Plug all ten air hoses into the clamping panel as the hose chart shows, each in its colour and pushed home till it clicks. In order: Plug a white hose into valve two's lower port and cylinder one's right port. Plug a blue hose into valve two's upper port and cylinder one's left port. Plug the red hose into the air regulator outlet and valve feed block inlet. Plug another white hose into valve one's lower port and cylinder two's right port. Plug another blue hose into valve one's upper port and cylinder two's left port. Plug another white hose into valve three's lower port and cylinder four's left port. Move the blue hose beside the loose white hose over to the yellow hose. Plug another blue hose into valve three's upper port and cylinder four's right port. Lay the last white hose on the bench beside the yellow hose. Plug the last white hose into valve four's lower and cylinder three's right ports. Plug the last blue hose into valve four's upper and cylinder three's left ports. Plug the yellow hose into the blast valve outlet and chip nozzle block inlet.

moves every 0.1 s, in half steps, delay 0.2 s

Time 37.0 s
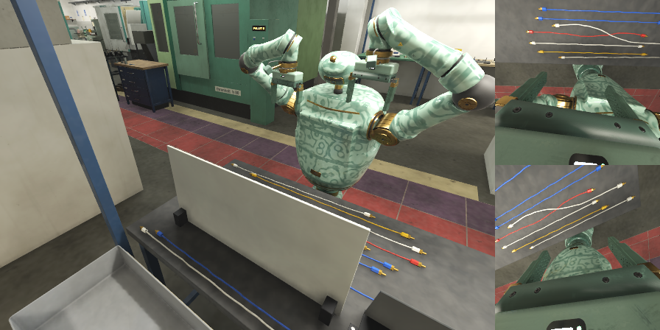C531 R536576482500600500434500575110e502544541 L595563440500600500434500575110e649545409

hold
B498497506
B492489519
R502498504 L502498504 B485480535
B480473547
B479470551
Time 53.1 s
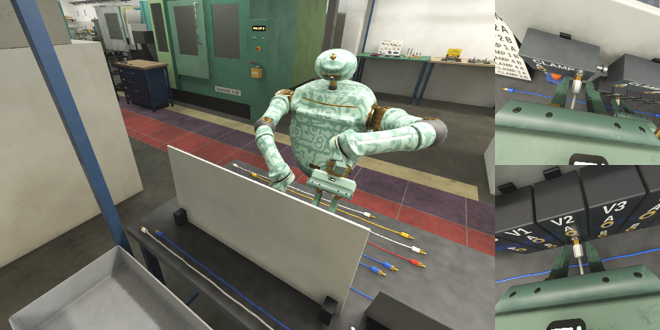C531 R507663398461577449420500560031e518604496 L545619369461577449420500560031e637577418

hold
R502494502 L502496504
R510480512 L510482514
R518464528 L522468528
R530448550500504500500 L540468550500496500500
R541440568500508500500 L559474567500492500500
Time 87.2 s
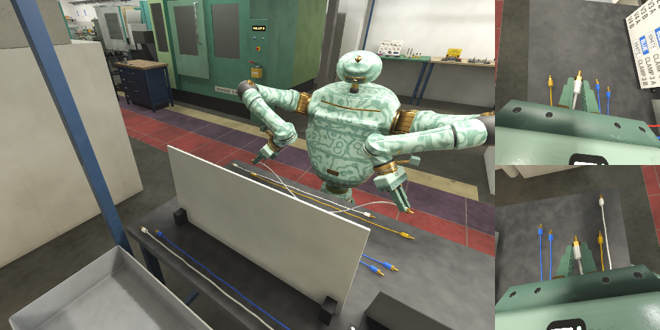C531 R507640491443577529545500589015e500567529 L621631400536576447417500444015e667566409

R492442480502474500500 L406460535500538500500
R492452478500474502500 L406468535500538500500
R494460478500474502500 L406474535500538502500e442492515
R494466478500472500500 L404480535500538502500e444500513
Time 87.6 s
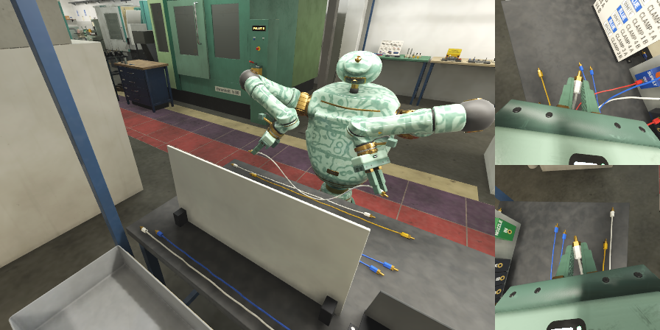C531 R505627486438577518527500596015e503559534 L601621407521576439405501468015e653559413

R494470478500474500500 L404486535500538502500
R494474478500474500500 L404492535500538500500
R496476478498474500500 L404494533500538500500
R496480478498472500500 L406498529500538502500
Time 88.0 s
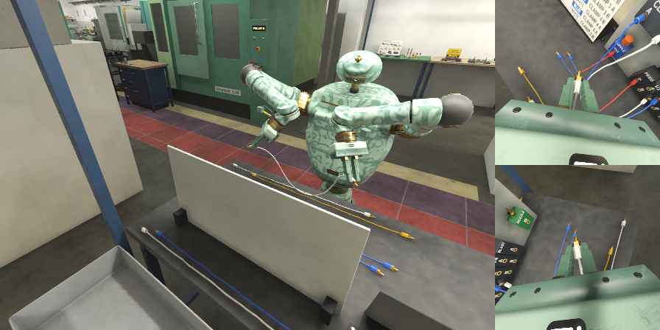C531 R504620482436577507510500600015e504556537 L583618415506576436400501492015e643559416

R496482478500472500500 L406506525500538502500
R496484476500474500500 L406516519500538502500e460534502
R494486476500474500500 L408526511500540502500
R494488476500474500500 L414546499500538502500
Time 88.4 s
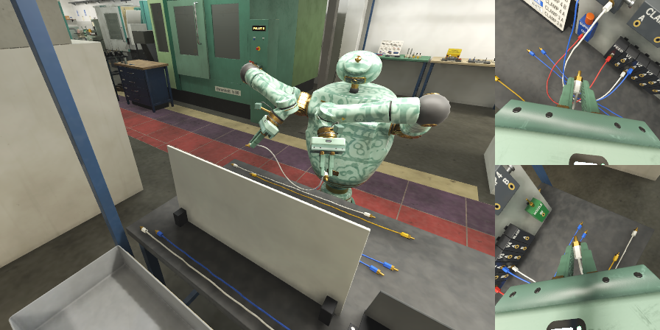C531 R502616476437577491487500599015e503556542 L560618422486576437403501524015e629563420

R494488476500474500500 L422564485500534502500
R494488474498472502500 L438578471500528502500
R494488470498472502500e488518514 L452586460500522500500
R494488470500474500500 L460590454500518500500e490562490
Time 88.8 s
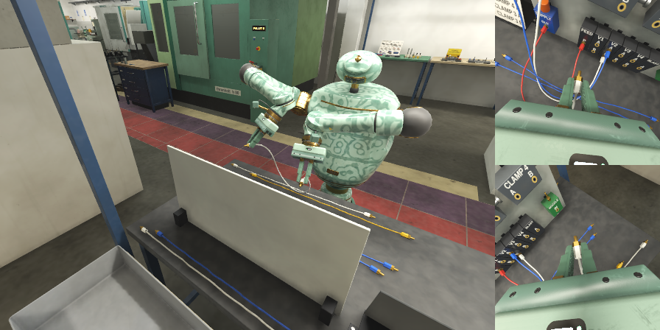C531 R501613471439577481470500595015e502556544 L544627422471577442411501546015e623571420

R492490468500474500500 L460590450500516502500e490560494
R490492462500474500500 L460586448500512502500
R490496458500474500500 L460584446
R488498456498478500500 L460570446500502502500
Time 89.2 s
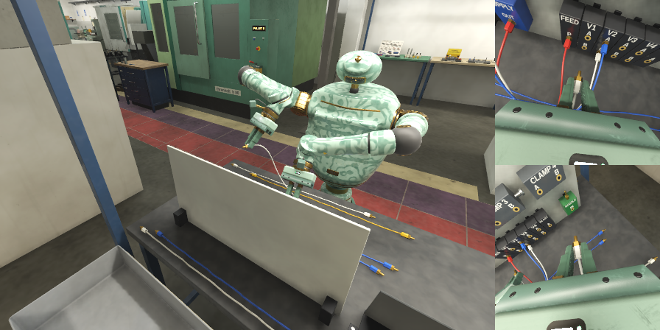C531 R499611463445577467449500586015e500560546 L532648412463577448419501559015e619588419

R488502458498482500500 L462552448
R492502466500486500500 L470530454
R496500476500490500500 L478512464
R498498488 L490502478
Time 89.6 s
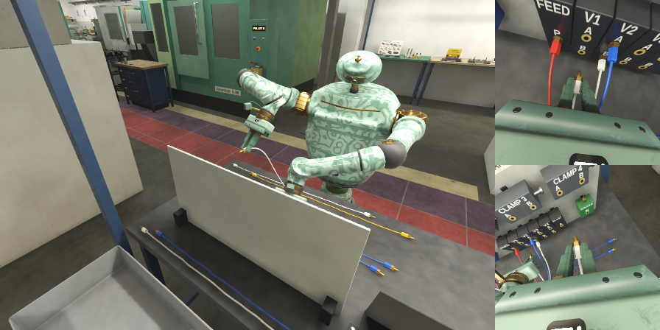C531 R496611454450577459436500577015e499563543 L522661401462577449420500560015e613599423

R500498498498498500500 L500500492498500500500
hold
hold
hold
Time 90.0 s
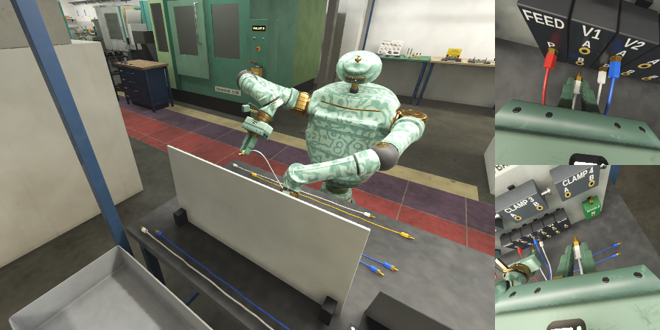C531 R495611451452576457433500575015e498564543 L520662398461577449420500560015e612601424

hold
L502500498
hold
hold
hold
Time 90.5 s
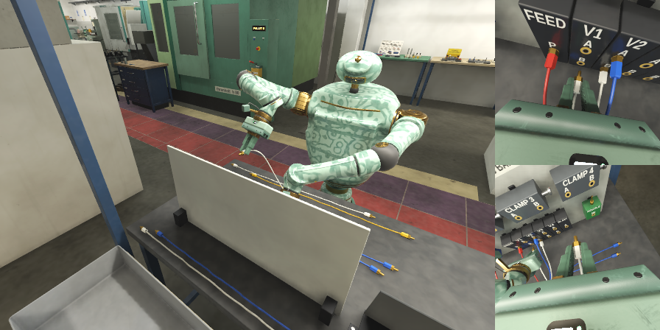C531 R495611452452576457433500575015e498564543 L520662397462577449420500560015e612601424

L498498494
L496496490
L494496490
L494498492
L492498492
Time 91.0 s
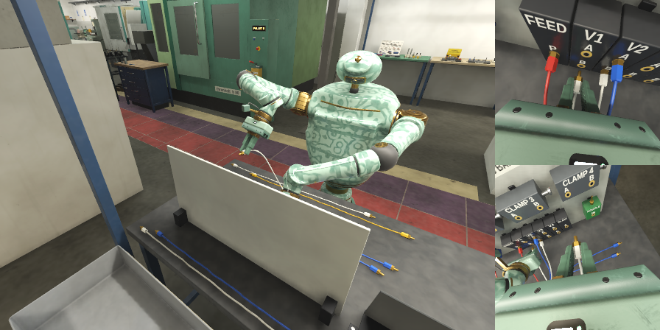C531 R495611452452576457434500575015e498564543 L520662396462577449420500560015e611601425

L492498492
L494498490
L494498488
L494498490
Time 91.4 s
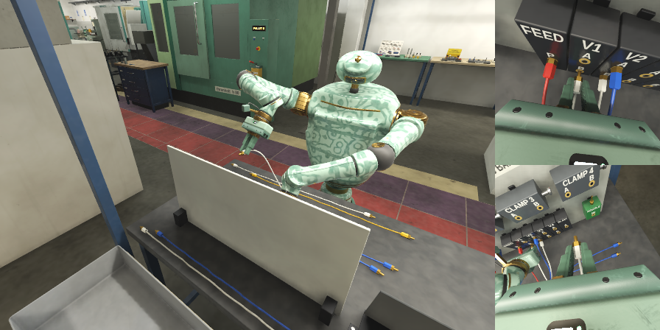C531 R495611452452576457433500575015e498564543 L518662394462577449420500560015e610602427

hold
hold
hold
L492498488
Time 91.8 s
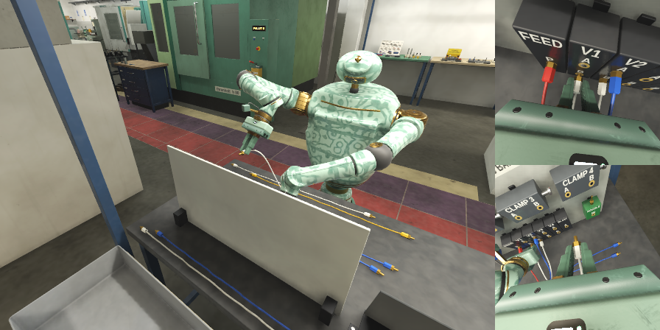C531 R495611452452576457433500575015e498564543 L517662393462577449420500560015e609602428

L488498482
L484498478
L482498476
L488498482
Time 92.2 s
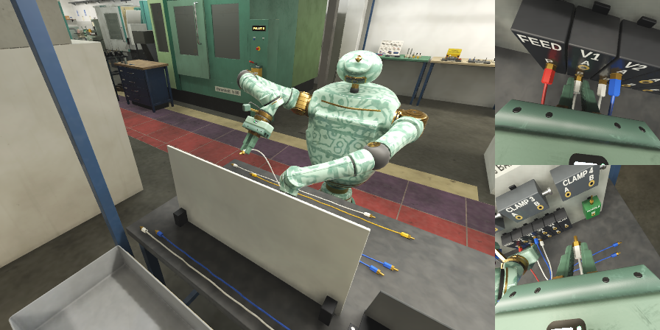C531 R496611452452576457434500575015e498564543 L517662392463578450420500560015e608603429

hold
L496498492
L504498502
L504498504
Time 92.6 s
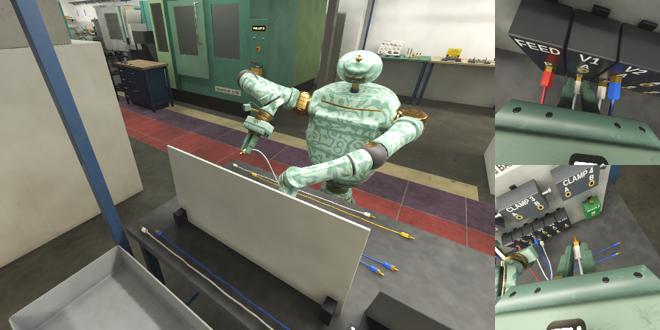C531 R495611452452576457433500575015e498564543 L516662392463578450420500560015e607603430

hold
hold
hold
hold
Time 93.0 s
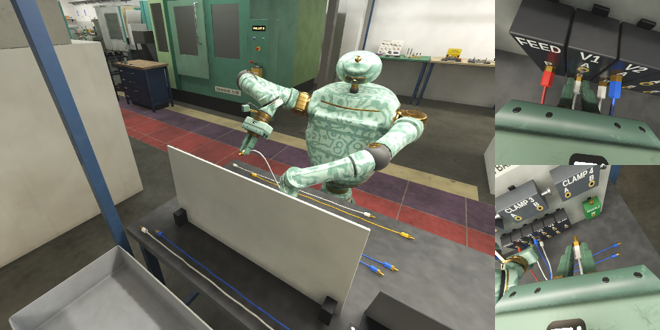C531 R495611451452576457434500575015e498564543 L516662392462577449420500560015e608603428

L502498504500500500516
hold
hold
hold
hold
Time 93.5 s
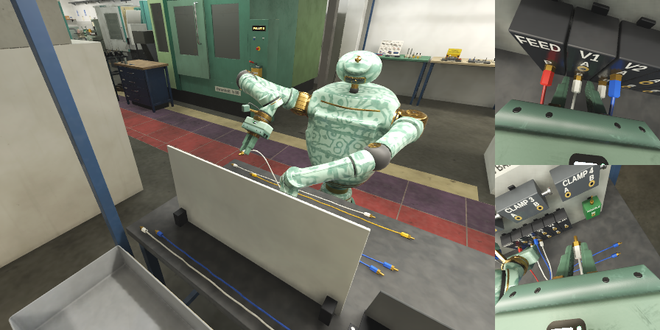C531 R495611452452576457433500575015e498564543 L517662392461577449420500560031e608603428

L502498500
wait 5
L500498502
hold
hold
hold
L508480514
L520462528
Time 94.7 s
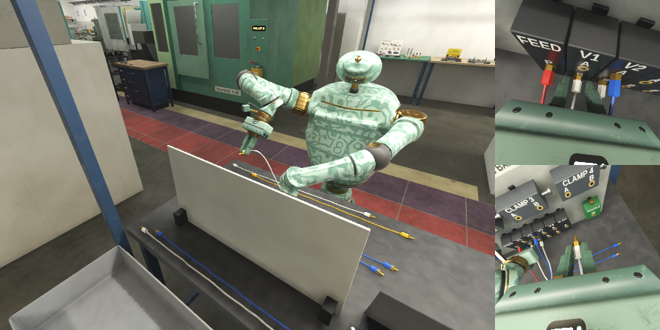C531 R495611452452576457433500575015e498564543 L517662392462577449420500560031e608603428

L538450544500496500500
R504498500 L555444556500492500500
R518498488 L572442551500484500500e544440468
R538498474500502500500 L586446539502476500500
